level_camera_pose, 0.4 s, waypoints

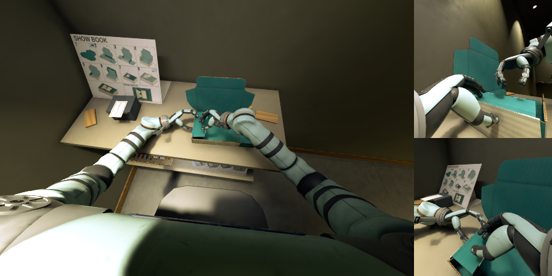R -24 501 338, -67 73 -12, -18 0 98, 24, tips 13 21 104, 18 57 105, 3 58 105. L -69 543 379, 88 43 -20, -42 53 -73, 48, tips 13 -9 105, 18 -71 105, 4 -68 105. Base. Head 6 56. Camera 603, -1 88 47, 100 1 0
R494625334433573488482500598024t500500500i500500500m500500500 L483636345588543480458553427048t500500500i500500500m500500500 B500500500 E500500

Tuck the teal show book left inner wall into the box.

Ri500500499 L483636345588543481458553426049t500501500m499499500
